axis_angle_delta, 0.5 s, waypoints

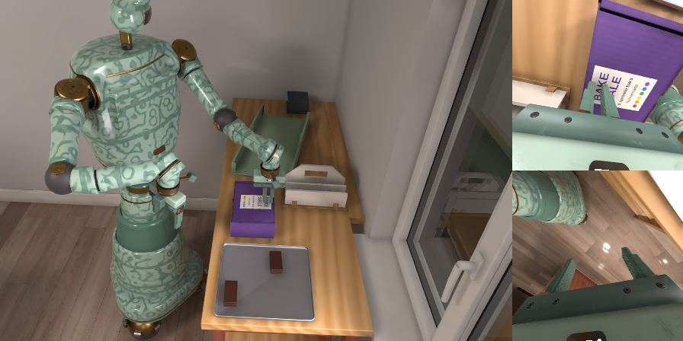R 429 -233 172, -15 0 -99, 99 1 -15, 85. L 571 127 85, 1 0 -100, -81 -59 -1, 12. Base. Camera 1253 -915 1129, -47 66 -59, 80 60 4

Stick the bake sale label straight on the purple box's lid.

right position: 0.0 0.0 0.1
left position: -3.3 -2.6 -0.3; rotation: 0.66 0.17 -0.73 0.7
base: 0.0 0.0 0.0
